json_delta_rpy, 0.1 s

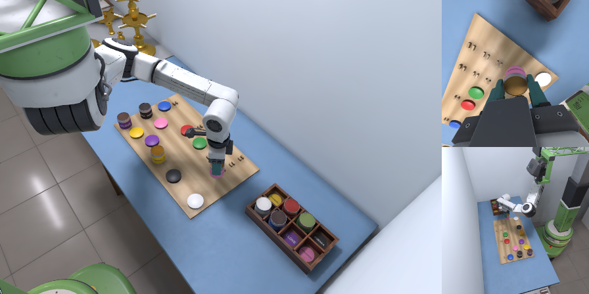R 657 -21 118, 0 1 -100, -69 -72 0, 49. Base. Camera 279 -462 935, 42 47 -78, 77 -64 3

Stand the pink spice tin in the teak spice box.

{"arm": {"position": {"x": 2.7, "y": -24.0, "z": 3.3}, "grip": 0.43}}
